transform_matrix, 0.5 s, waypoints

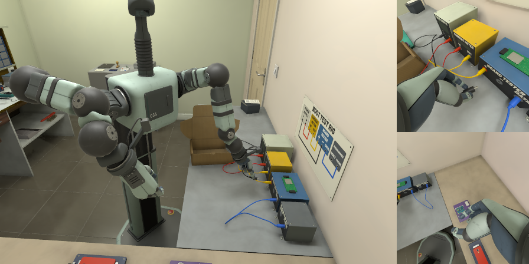R 483 -300 384, -37 65 -67, 81 -14 -57, 13, tips 12 22 104, 12 59 105, 5 36 62, -8 34 56. L 492 213 94, 59 -5 -80, 44 -81 38, 2, tips 12 -29 104, 13 -50 105, 6 -37 55, -9 -35 49. Base. Camera 866 -567 788, -59 64 -49, 73 68 1
right matrix: 0.462 0.808 -0.366 0.483 0.749 -0.135 0.649 -0.300 0.475 -0.574 -0.667 0.384; gripper: 0.013; thumb: 0.012 0.022 0.104; index: 0.012 0.059 0.105; middle: 0.005 0.036 0.062; ring: -0.008 0.034 0.056
left matrix: 0.674 0.442 0.592 0.492 0.579 -0.814 -0.051 0.213 0.459 0.377 -0.804 0.094; gripper: 0.002; thumb: 0.012 -0.029 0.104; index: 0.013 -0.050 0.105; middle: 0.006 -0.037 0.055; ring: -0.009 -0.035 0.049
base: 0.000 0.000 0.000

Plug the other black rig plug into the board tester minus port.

right matrix: 0.462 0.808 -0.366 0.483 0.749 -0.135 0.649 -0.300 0.474 -0.574 -0.667 0.384
left matrix: 0.574 0.599 0.559 0.525 0.674 -0.733 0.092 0.197 0.465 0.324 -0.824 0.048; gripper: 0.000; thumb: 0.013 -0.033 0.103; index: 0.014 -0.045 0.104; middle: 0.006 -0.037 0.054; ring: -0.009 -0.035 0.048
